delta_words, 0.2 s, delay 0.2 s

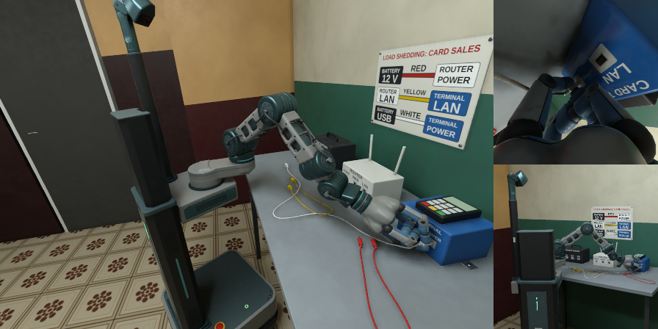R 417 443 445, 75 43 -50, 35 -90 -24, 0, tips 0 -17 159, -23 0 97, 0 0 147, 15 0 128. Base. Camera 497, -4 39 92, 99 10 0

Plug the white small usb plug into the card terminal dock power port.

R left 3 near 2 tipaway 0t500486499i499500502m500514509r503500497
